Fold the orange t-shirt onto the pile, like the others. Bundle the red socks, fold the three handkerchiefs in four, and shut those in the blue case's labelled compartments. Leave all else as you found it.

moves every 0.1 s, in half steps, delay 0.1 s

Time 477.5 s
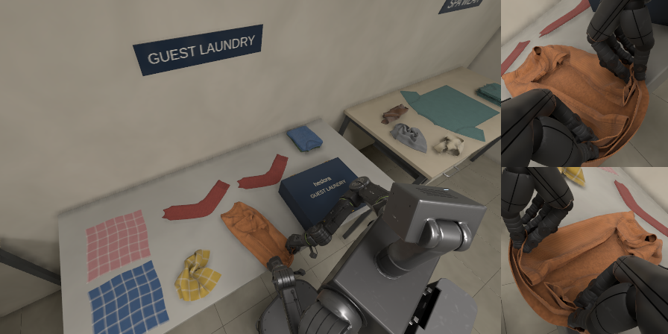C550 R563768346503598480408511539001t514531605i518544606m507546605r489539602l477540592e638706395 L546768327520598496536489407000t512467604i518460605m503460604r489462603l477460592e561732234

R481454524497500494500 L474450529495502497500e384512537
R478450526498500492500 L472446532495502497500e273484537
R475450527 L468450528495502497500e220446544
R471450530499498495500 L459454523492498498500e246418556
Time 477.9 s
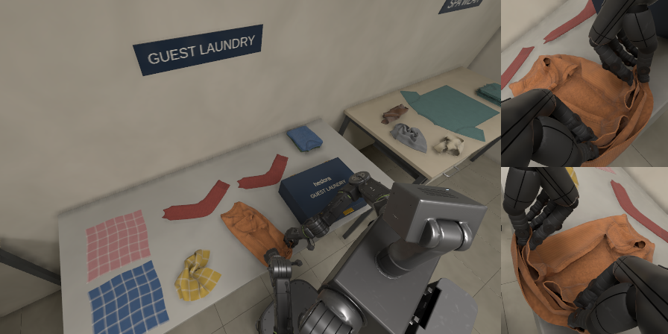C550 R560760351507597478409515539001t514531605i518544606m507546605r489539602l477540592e636702399 L542759333521598494535487407000t512467604i518460605m503460604r489462603l477460592e542734240

R468448532 L456454523493498496500e314414561
R466446536499500497500 L459450531495498497500e367420562
R465448537499500497500 L461448535e401430558
R461450540499500497500 L459448539498500496500e425438554
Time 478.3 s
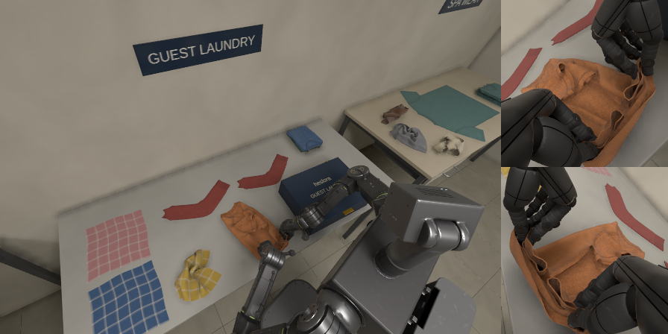C550 R554751357509597478409517538001t514531605i518544606m507546605r489539602l477540592e632696403 L534751338522597490536483408000t512467604i518460605m503460604r489462603l477460592e505720251

R458452540499500497500 L458452540498500496500e439444550
R457456542499500497500 L457456542e446442550
R456462544 L456460544498500499500e449436549
R455466546499500497500 L452464546498500499500e452432546
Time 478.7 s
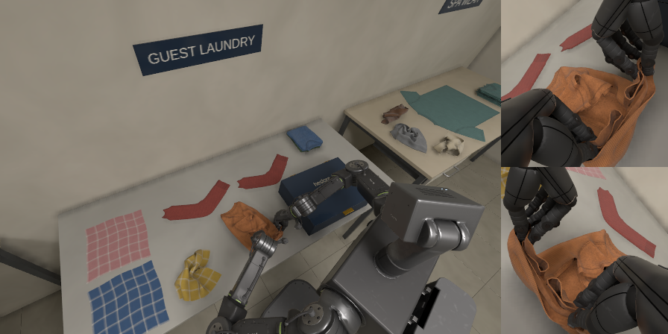C550 R546743365511597477410519538001t514531605i518544606m507546605r489539602l477540592e628690406 L527743345523597489536481409000t512467604i518460605m503460604r489462603l477460592e493710260

R452468546 L451468548498500499500e458432545
R451472548 L451472548498500499500e463432543
R451478548498500499500 L451476548498500499500e469434542
R450486550498500499500 L451484548498500499500e475436543
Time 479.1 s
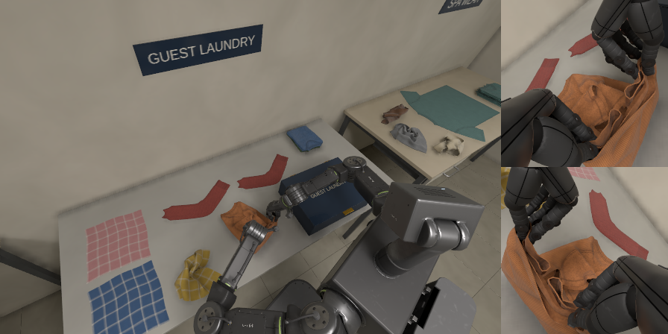C550 R537737374513596476410521538001t514531605i518544606m507546605r489539602l477540592e622685407 L517737355524596487535479409000t512467604i518460605m503460604r489462603l477460592e484695270

R450494550499500497500 L450494550498500499500e483448541
R450502550 L448502551498500499500e493468540
R448508551 L448508551e502486540
R448514551500500500500 L449512549498500499500
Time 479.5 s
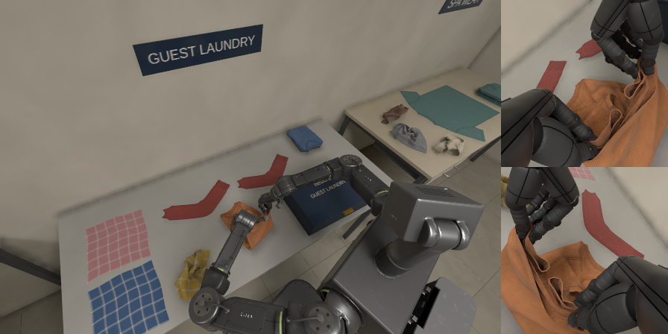C550 R529737382514596475410523537001t514531605i518544606m507546605r489539602l477540592e617684407 L509737363525596485535477409000t512467604i518460605m503460604r489462603l477460592e482688275

R450516550501500498500 L451516548
R451522548 L451522548
R455528546501502498500 L454528547499500502500
R456536544 L456534544
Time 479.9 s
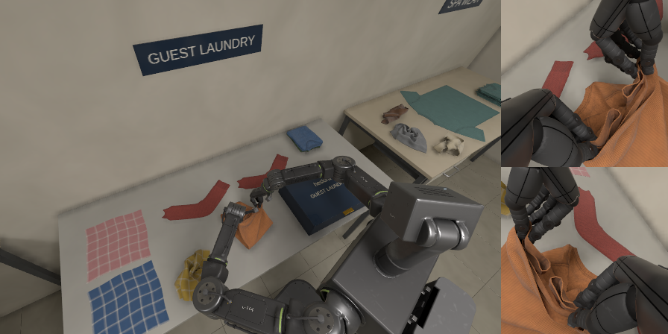C550 R520740391515596475410524537001t514531605i518544606m507546605r489539602l477540592e610684405 L500740372526595484535476409000t512467604i518460605m503460604r489462603l477460592e484688282

R458540540499500497500 L457538542497500501500
R461544540 L459544539
R463548536 L463550536
R467552534501500498500 L468552532499500502500
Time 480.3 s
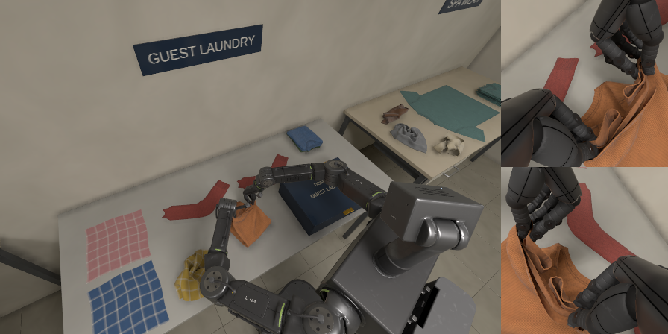C550 R511749400517595474411526537001t514531605i518544606m507545605r489539602l477540592e599688401 L492749381526595482534474410000t512467604i518460605m503460604r489462603l477460592e489691292

R471552530 L472552528497498501500
R477550524 L477550524
R482546519 L483546518
R489532512 L490534510
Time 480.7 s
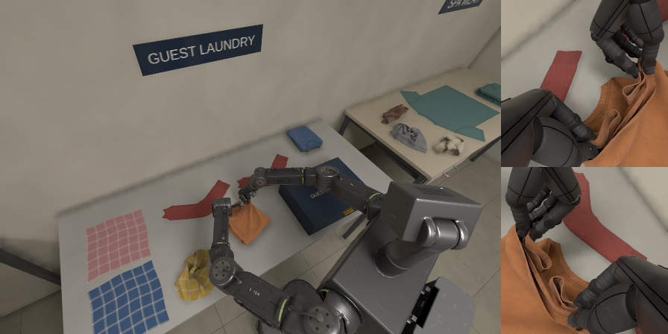C550 R507756405518595473411527537001t514531605i518544606m507545605r489539602l477540592e593690396 L487756385527595481535472411000t512467604i518460605m503460604r489462603l477460592e493692299

R495518504500502500500
L500506500
hold
hold
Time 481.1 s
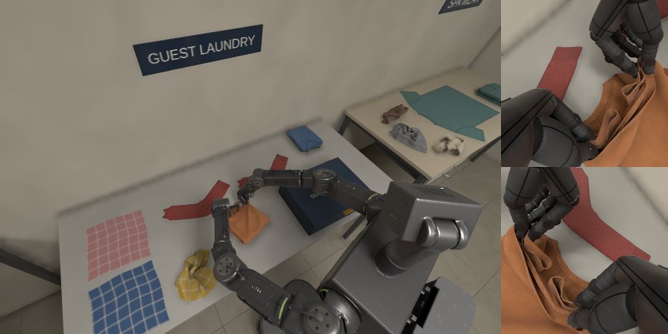C550 R505760406518595473411528537001t514531605i518544606m507546605r489539602l477540592e589692393 L486760387526595481535473410000t512467604i518460605m503460604r489462603l477460592e496694302

hold
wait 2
R504496498 L504496498
hold
hold
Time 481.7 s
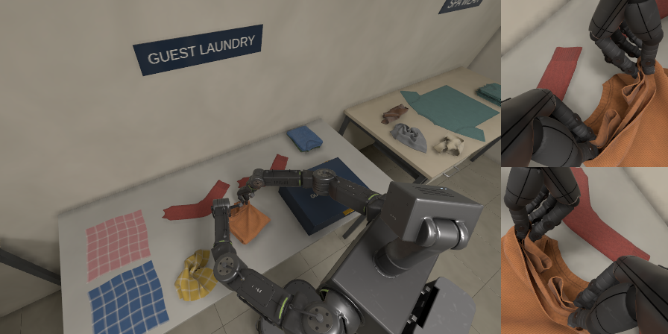C550 R506760406518595473411527537001t514531605i518544606m507546605r489539602l477540592e590692393 L486760387526595481535473411000t512467604i518460605m503460604r489462603l477460592e496694302

R503498499
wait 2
L501500498
R501504498499498497500 L501506498498502499500
R500512500499498495500 L500512500495500497500
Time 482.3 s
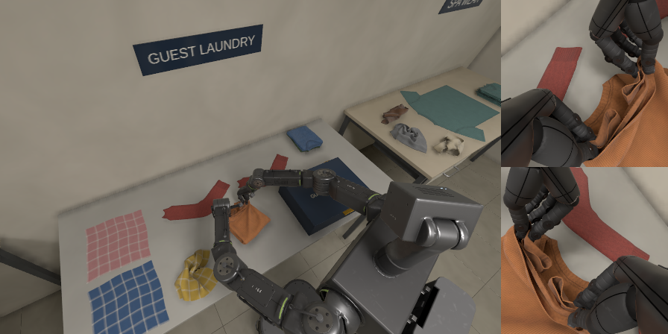C550 R506760406518595473411528537001t514531605i518544606m507546605r489539602l477540592e590692393 L486760387526595481535473410000t512467604i518460605m503460604r489462603l477460592e496694302

R499518502498500492500 L500518500493500496500
R497520501 L499518502492500498500
R497518501499500495500 L499520502494500499500
R500516500499500495500 L500516500494500499500
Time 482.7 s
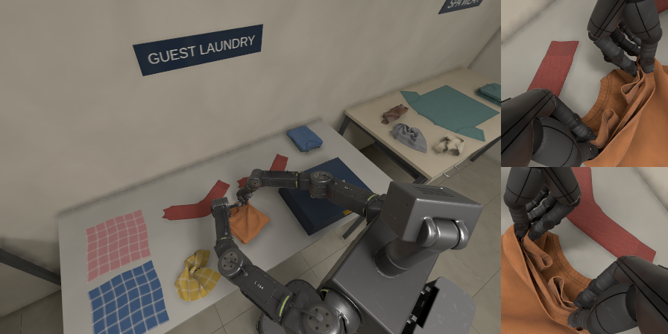C550 R505763407522593472413532537001t514531605i518544606m507546605r489539602l477540592e585693390 L486763387528593477534468412000t512467604i518460605m503460604r489462603l477460592e499694306

R501510498499500495500 L501512498
hold
hold
hold
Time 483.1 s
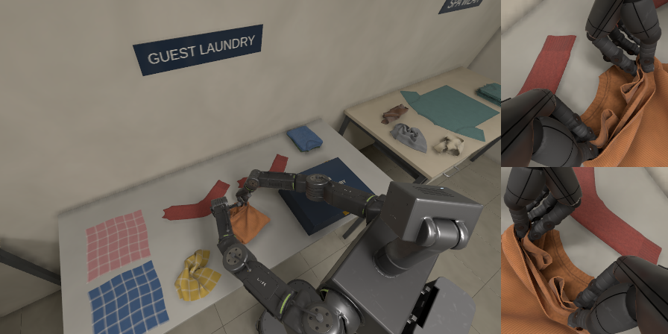C550 R505765407524592471413534536001t514531605i518544606m507546605r489539602l477540592e581693386 L485765388529593475534466412000t512466604i518460605m503460604r489462603l477460592e503694310

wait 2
R505498496
L503496495
hold
R505496496
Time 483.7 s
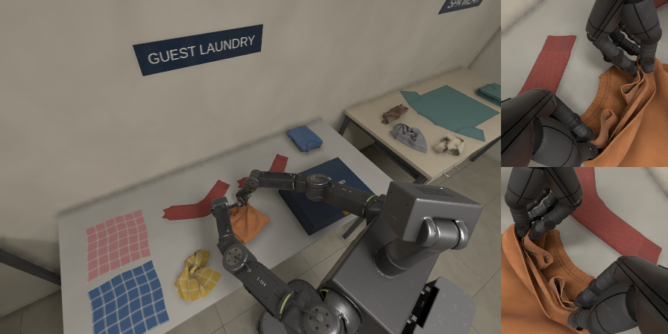C550 R505765407524593471413534537001t514531605i518544606m507546605r489539602l477540592e581693387 L485765387528593475534466412000t512466604i518460605m503460604r489462603l477460592e503694310

hold
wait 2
Rt506542471i497476486m498489494r500501500l499501500 Lt507462474i496522486m501510494r500499500l500499500
Rt502526487i499489494m498496497r500507501l498506501 Lt504478489i498509495m500501498r499493500l499495500
Rt500503498i500506500m497504500r499512500l500512501 Lt501500499i500491501m500491500r500489500l499488501
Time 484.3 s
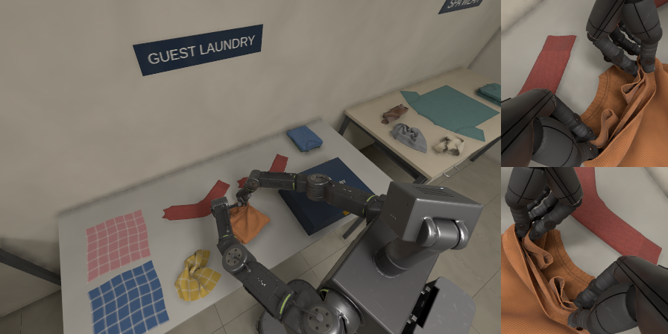C550 R505765407524593471413534536001t514531605i518544606m507545605r489539602l477540592e582693387 L485765387528593475534466412000t512466604i518460605m503460604r489462603l477460592e502694309

Rt499494500i499509500m497508501r500513500l500514501 Lt501509501i500487501m500487501r500487500l499486501
Rt499492500i498509499m498507501r500510500l500509500 Lt501511501i501488500m501488501r501490500l500490500
Rt499491500i499507499m498506501l501505499 Lt501511501i500491499
Rt499496500i500503499m499502500l501502499 Lt500504500i500497499m500498500l501498499
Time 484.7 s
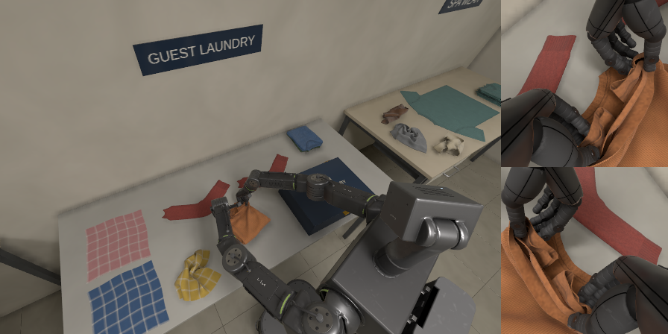C550 R505765407524592471413534536014t513527605i517553605m504553605r489553602l476554592e582693387 L485765387528593475534466412014t513473604i518447605m504447605r490448602l476446593e502694309

Rt500499500i501500500
Rt500501500m500499499l500501500 Lt500497500i500499500r500501500l501500500
Rt500503500i500501501r500498500l500499500 Lt501489497i500504499m500502499r500503500l501503500
Rt501509498i500498499m500498499r500496500l500496500 Lt502479493i499509498m500505498
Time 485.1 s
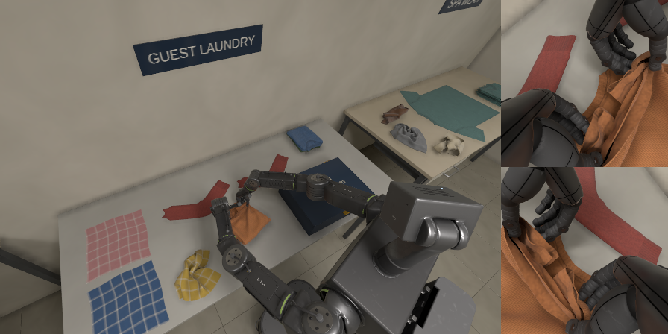C550 R505765407524592471413534536017t513524604i518554605m503554605r489554602l477555592e582693387 L485765387528593475534466412017t513475604i518445605m503446605r490447602l477445592e502694309

Rt501514496i499495498m500496499 Lt503474489i499513496m500507497
Rr500497500 Lt502483493i500509497m500505498r500501500l500501500
Rt500506498 Lt501493497i500506498m500502500r500502500l500502500
Rt500499500i500500501r500498500l500499500 Lt500498500i500504499m500500501
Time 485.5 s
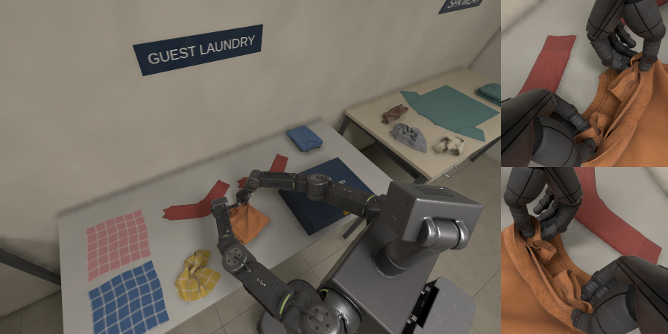C550 R505765407524592471413534536003t513535602i517551604m503551604r489550603l477551592e582693387 L485765387528593475534466412000t514460600i518449604m503451603r490450602l477448592e502694309

Rt500498501i500501501m500500501 Lt500501501i500503500r500502500l500502500
Rt500496502m500501501 Lt499504502i500501500m500499501r500502500
R499496502501500503500l500499500 L500496500502500501500t499505502l500502500
R494494506502500504500r500499500l500498500 L495494504503500502500t499505502r500502500
R490492510503500506500m500499500 L490492510507500504500t500504502i500499501
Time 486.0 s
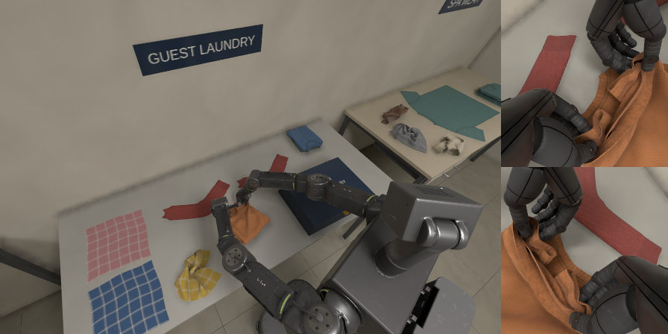C550 R505765407524593471413534536008t513531604i517552605m503551605r489548602l477550592e582693387 L485765387528593475534466412002t513464602i518450604m503450604r490452603l477451592e502694309

R488492514504500509500t500499500r500498500 L486490513510500503500t500503501
R487488515505500512500 L483488513511500504500t500502501
R487484515506500513500 L485484514513500505500l500501500
R489474512507500516500 L487476511515500506500r500501500
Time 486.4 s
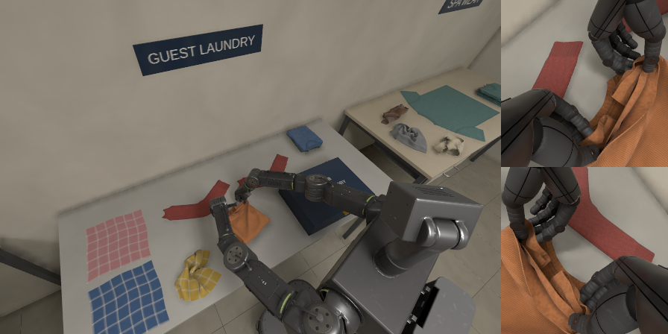C550 R502764410520594473412529537009t513530604i517552605m503551605r489547603l477549592e580692386 L483764390527594480535471411006t513468604i518448605m503450605r490454602l477452592e503693311

R492466509507500516500 L491466508515500506500
R499456506507500516500t500496500m500502500r500505500l499503500e538488538 L493456500515500506500t500504501m500499501r500497500l500498500
R507450504505500515500t500495500i500501500m500503500r500508500l500507500e544484544 L497450494517500507500t500506500i500498500m500497501r500492500l499492500
R521446500505500512500e555480548 L499446481
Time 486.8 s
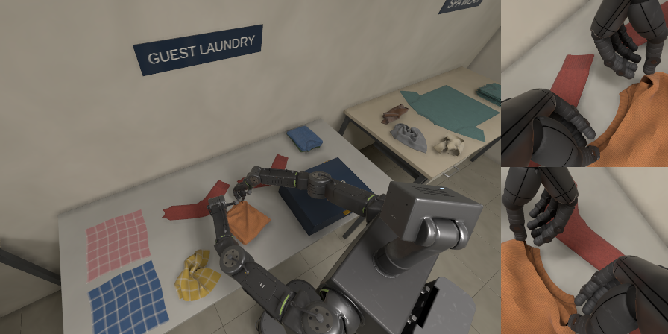C550 R500758412510597478409518538011t513528604i517552605m503551605r489548602l477550592e587690392 L480758393523597489536481408009t513470605i518448605m503449605r490453602l477452592e497693305

R533444496 L505444468508500502500l500494500
R542444492 L506444457503500499500m500499500
R547446490 L509446452
R546452492 L509452452
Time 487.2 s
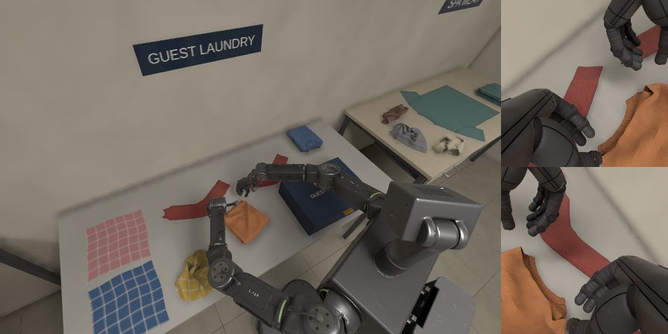C550 R504750412506598480409514539016t513525604i517553605m503553605r489554602l477556592e595688399 L480750389520598494536487408015t512474604i518447605m503447606r490446603l477445592e491692296

R543458493 L509458457
R529472494 L505472471
R516484496 L503486483
hold
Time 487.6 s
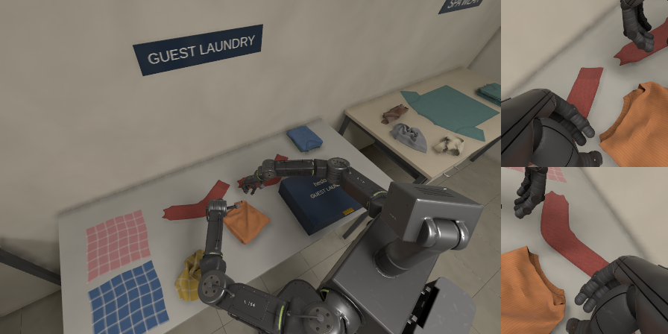C550 R511742411506598480409514539016t513525604i517553605m503553605r489554602l477556592e604685404 L481742381521598494536487408015t513474604i518447605m503447606r490446603l477444592e486690287

hold
hold
hold
hold
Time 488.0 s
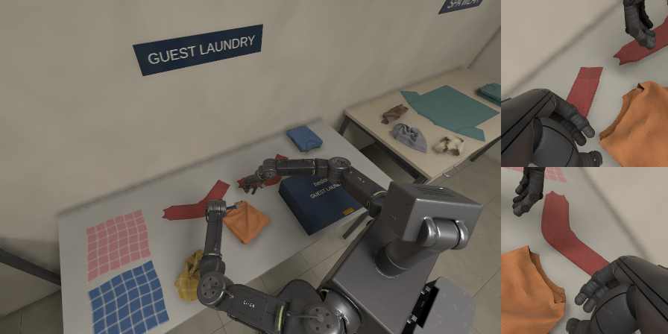C550 R511742411506598479409514538016t513525604i517553605m503553605r489554602l477556592e605685404 L481742381521598494536486408015t513474604i518447605m503447606r490446603l477444592e486690287

R501500498 L501498498
L500498500
hold
hold
R501498498
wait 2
B502500500
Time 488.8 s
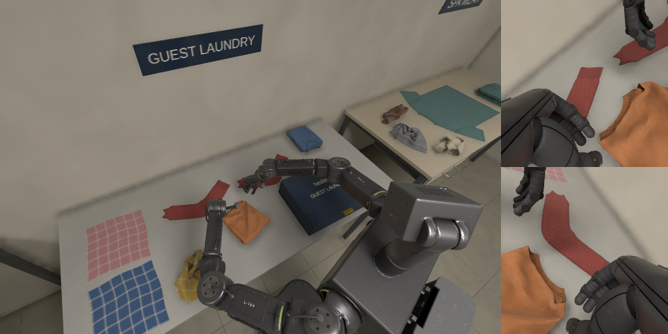C550 R511742411506598479409514538016t513525604i517553605m503553605r489554602l477556592e604685404 L481742381521598494536486408015t513474604i518447605m503447606r490446603l477444592e486690287

B510500500
B522500500
B533500500
B540500501
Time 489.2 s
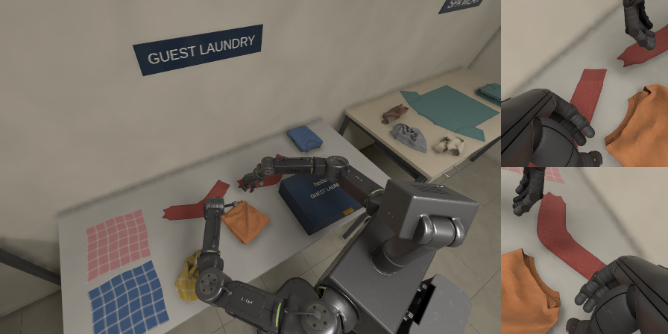C550 R506742416506598479409514538016t513525604i517553605m503553605r489554602l477556592e598685409 L476742386521598494536486408015t513474604i518447605m503447606r490446603l477444592e481690294

B540500501
B534500500
B524500500
L510492490
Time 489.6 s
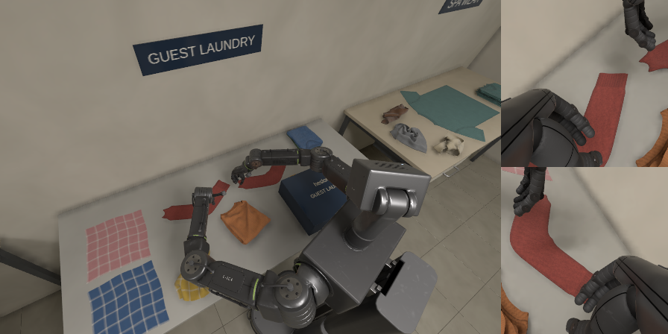C550 R495743428507597479409515538016t513525604i517553605m503553605r489554602l477556592e589685420 L465743398521597493536486408015t513474604i518447605m503447606r490446603l477444592e470690303

hold
hold
hold
hold
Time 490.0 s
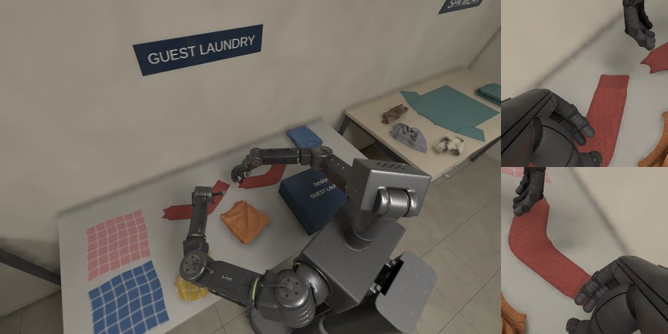C550 R496741426506598479409514538016t513525604i517553605m503553605r489554602l477556592e589684420 L466742397521598494536487408015t513474604i518447605m503447606r490446603l477444592e470690303

hold
hold
hold
hold
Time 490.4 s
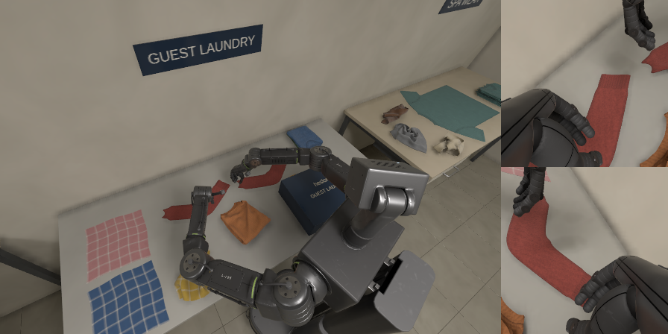C550 R495742427506598479409514538016t513525604i517553605m503553605r489554602l477556592e588685420 L465742397521598494536486408015t513474604i518447605m503447606r490446603l477444592e470690303

hold
hold
hold
R502506492500502500500t500493500i500507500m500507500r500507500l500507500 L506506497500498500500t500506500i500494500m500494500r500494500l500494500
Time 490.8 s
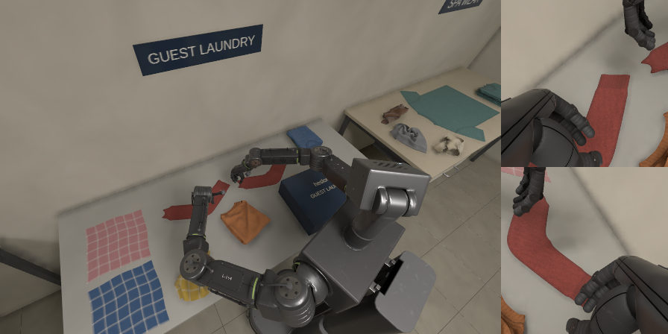C550 R495742427506598479409514538016t513525604i517553605m503553605r489554602l477556592e588685420 L465742397521598494536486408015t513474604i518447605m503447606r490446603l477444592e470690303

R504514486498504499500t500487500i500513500m500513500r500510500l500512500 L512514495498496499500t500512500i500489500m500489500r500490500l500489500
R506526478498506499500t500484500i500516500m500516500r500516500l500516500 L518526492498494499500t500516500i500484500m500484500r500487500l500486500
R507534472498508496500 L526534492497492498500t500513500m500487500r500488500
R506540469498510496500 L528540491497490498500r500491499
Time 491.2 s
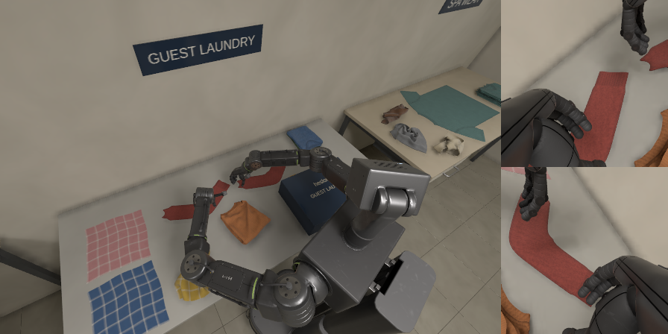C550 R496746424506597478410515541045t513511604i517568605m503568605r489569603l477571592e588687419 L468746396522597493539485409044t512489604i518432605m503432606r490434603l477431592e471692303

R507542467498512496500 L528542491498490496500l500496500
R507542467497510498500 L528542491498490496500i500499500
R507542467498510496500 L527542493498490496500
R507542467498510496500 L530542492495490497500
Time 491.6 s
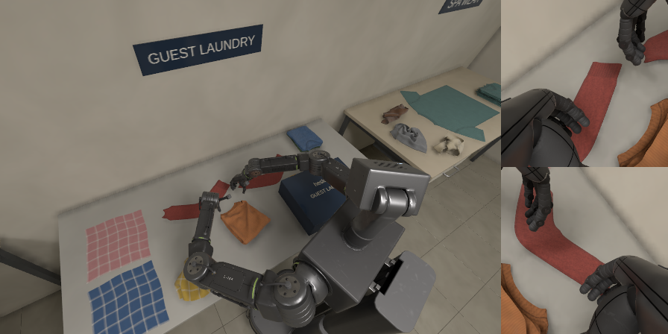C550 R497754419507597475413518546050t513508604i517570605m503570605r489571603l477573592e588691417 L472754395525597493544482412050t512492604i518430605m503429606r490428602l477427592e473696303

R508540470498510496500 L527540493497490498500
R506534473497510498500 L523534492497492498500
R505526480 L517526494498494499500
R504514486498504499500 L512514495498496499500
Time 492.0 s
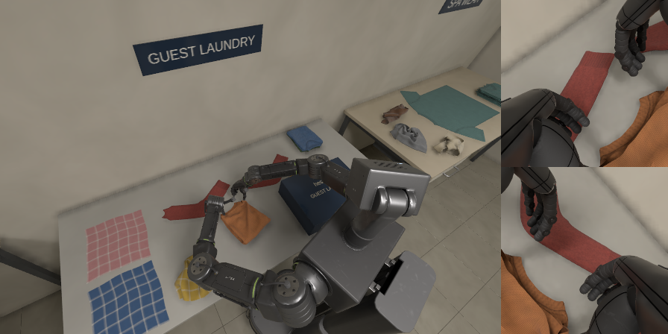C550 R497760415507596473416520551050t513508604i517570605m503570605r489571603l477573592e588694416 L476760394526596492548480415050t512492604i518430605m503429606r490428602l477427592e475698303

hold
L504500498
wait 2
R501504498t500497500i500503500m500503500r500503500l500501500 L502504497t500503500i500497500m500498500r500498500l500498499
R503510499 L502512497
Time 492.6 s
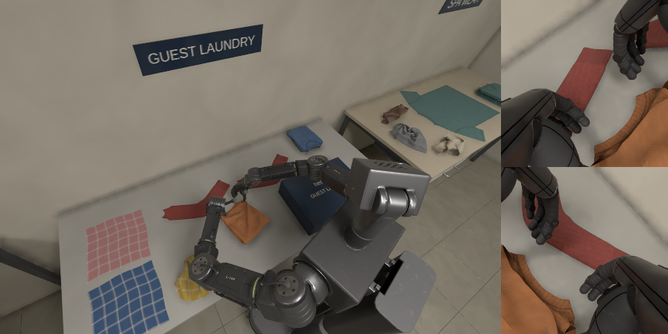C550 R498761413507596473417521551050t513508604i517570605m503571605r489572603l477573592e587695415 L477761394527596492549479415051t512492604i518429605m503429606r490428602l477427592e476700303

R504520498 L503520495m500498500l500498500
R504526498 L503526495
R504532498 L504530493
R504534498 L506532494
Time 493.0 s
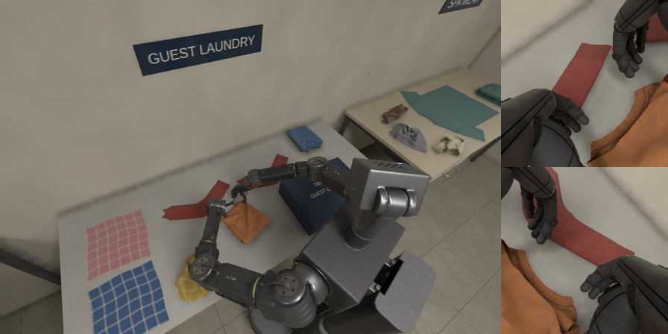C550 R498765413507596473417521551055t513505604i517573605m503573605r489574603l477574592e587696414 L477765393527596492549479415055t512495604i518427605m503427606r490427602l477424592e476701303

R504532498e490510490 L506534494
R504530498e489508491 L506532494
R504526498 L505526496
R502520497 L503520495
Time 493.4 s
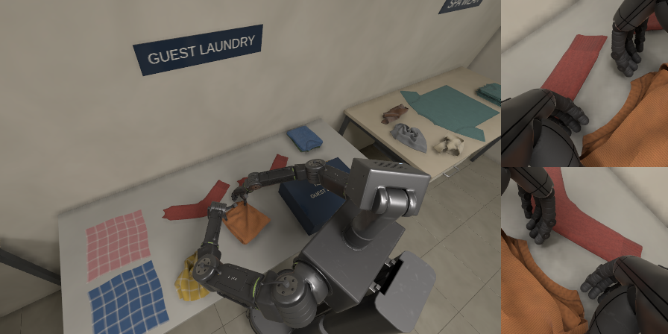C550 R498772413508596473417521551055t513505604i517573605m503573605r489574603l477574592e586699412 L478772393527596492549479415055t512495604i518427605m503427606r490427602l477425592e479704303

R502512497
L502506497
Rt500500501
hold
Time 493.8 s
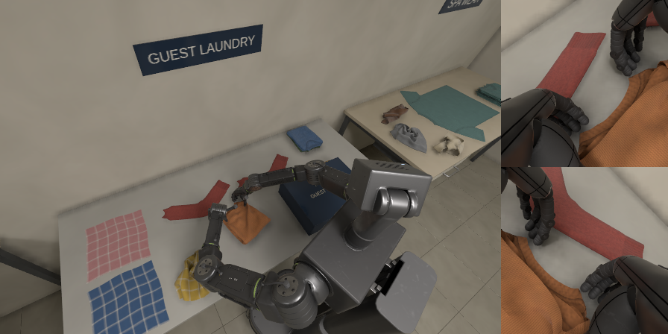C550 R498772413507596474417520552055t513505604i517573605m503573605r489573602l477574592e586699412 L478773392526596492549480415055t512495604i518427605m503427605r490427602l477425592e479704303

hold
R505506496498500496500t500502500i500497501m500499501r500498500 L502504497497500498500t500497500i500501500m500501501r500502500l500501500
R506506494496500495500t500504500i500494501m500495501r500495500l500495500 L503506495495500497500t500494500i500505500m500505501r500505500l500505500
R508508493495500493500 L504506493493500496500t500494500r500505500
R508508493495500493500t500504500i500496500r500495500 L505506491494500494500t500494500i500505500r500505500l500504500
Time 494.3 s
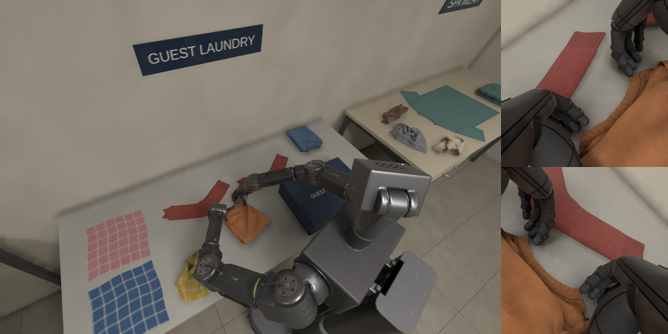C550 R498772413508596473417522551049t513508605i517568606m503569605r489569602l477570592e585699412 L478773392527596491549478416048t512491604i518430605m504431605r490430602l477429592e479704304

R510508494495500493500t500504500i500495500m500495501r500495500l499496500 L506506490494500494500t500495500i500505500m500505501r500505500l500504500
R510508494495500493500t500504500i500494500m500496501r500495500l499495500 L506506490493500496500t500496500i500505500m500504501r500505500l500505500
R510508494495500493500t500504500m500496501r500495500 L505506491491500495500t500496500i500505500m500504501r500505500
R510508494495500493500t500504500i500493500m500496501r500496501l500495500 L505506491491500495500t500496500i500505500m500504501r500504501l500504500e500492512
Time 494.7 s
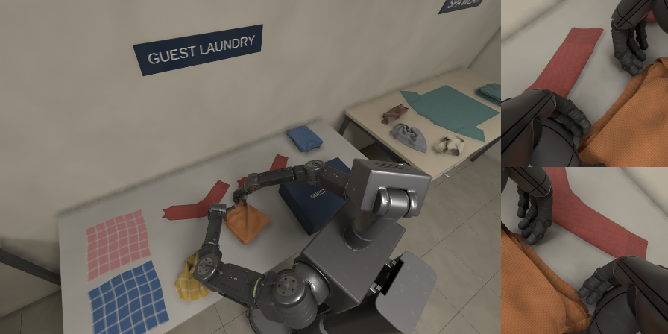C550 R499773412511595471418525551039t513512605i517562606m504563605r490564601l476564592e585699412 L479773391529595488548475416037t513486604i518436605m504437605r490436601l477434592e479704304

R510506494495500493500t500505500i500493500m500496501r500496501l500495500 L505506491t500496500i500505500m500504501r500504501l500505500
R510506494495500493500t500505500i500493500m500496501r500496501l500495500 L505506491493498496500t500496500i500505500m500504501r499504501l500505500
R508506493495500493500t500505500i500493500m500496501r500496500l500495500 L505506491493498496500t500496500i500505500m500504500r499504500l500505500
R508506493494500494500t500505500i500493500m500496501r500496500l500495500 L505506491491500495500t500496500i500506500m500504500r499504500l500505500
